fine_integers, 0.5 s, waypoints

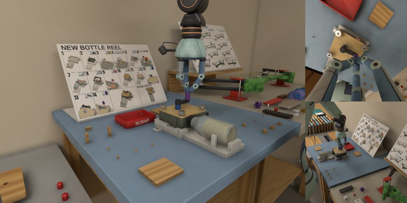R 392 157 123, 2 1 -100, 0 -100 -1, 0, tips 0 -6 147, 7 4 147, -6 4 147. Base. Camera -22 610 243, 77 -58 -26, -60 -80 -1
39203,15672,12335,-31360,-46,-293,0,0,-615,14686,681,423,14697,-612,437,14730,0,0,0

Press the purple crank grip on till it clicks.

39181,15661,11686,-31397,-48,-173,0,0,-294,14469,89,37,14381,-21,54,14313,1,5,1
